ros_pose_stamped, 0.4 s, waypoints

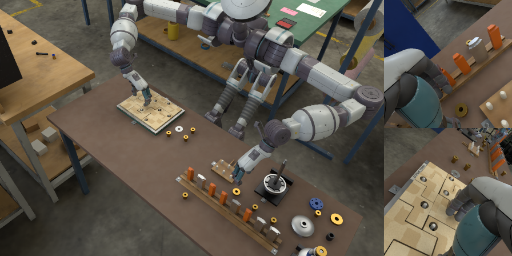R 590 -292 62, 0 0 -100, 3 100 0, 80, tips 22 7 153, 30 108 155, 6 107 155. L 671 433 115, 0 0 -100, -98 17 0, 49, tips 21 -23 153, 30 -92 155, 5 -92 155. Base. Camera 1453 704 1243, -55 -40 -73, -64 77 6
right_pose: {position: {x: 0.5898, y: -0.2922, z: 0.0620}, orientation: {x: 0.015, y: 1.000, z: 0.000, w: 0.000}}
right_gripper: {position: 0.0801}
right_thumb: {thumb_x: 0.0217, thumb_y: 0.0070, thumb_z: 0.1531}
right_index: {index_x: 0.0299, index_y: 0.1076, index_z: 0.1547}
right_middle: {middle_x: 0.0058, middle_y: 0.1073, middle_z: 0.1547}
left_pose: {position: {x: 0.6708, y: 0.4330, z: 0.1154}, orientation: {x: 0.643, y: -0.766, z: 0.001, w: 0.001}}
left_gripper: {position: 0.0485}
left_thumb: {thumb_x: 0.0212, thumb_y: -0.0232, thumb_z: 0.1532}
left_index: {index_x: 0.0297, index_y: -0.0921, index_z: 0.1551}
left_middle: {middle_x: 0.0053, middle_y: -0.0923, middle_z: 0.1545}
base: {forward: 0.0000, left: 0.0000, turn_left: 0.000}

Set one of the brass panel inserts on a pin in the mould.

right_pose: {position: {x: 0.5890, y: -0.3016, z: 0.0759}, orientation: {x: 0.036, y: 0.999, z: 0.000, w: -0.001}}
right_gripper: {position: 0.0793}
right_thumb: {thumb_x: 0.0209, thumb_y: 0.0084, thumb_z: 0.1531}
right_index: {index_x: 0.0299, index_y: 0.1079, index_z: 0.1547}
right_middle: {middle_x: 0.0059, middle_y: 0.1076, middle_z: 0.1547}
left_pose: {position: {x: 0.6745, y: 0.4474, z: 0.1242}, orientation: {x: 0.665, y: -0.747, z: 0.001, w: 0.001}}
left_gripper: {position: 0.0407}
left_thumb: {thumb_x: 0.0217, thumb_y: -0.0299, thumb_z: 0.1522}
left_index: {index_x: 0.0297, index_y: -0.0867, index_z: 0.1541}
left_middle: {middle_x: 0.0058, middle_y: -0.0901, middle_z: 0.1540}
base: {forward: -0.0001, left: 0.0001, turn_left: 0.000}
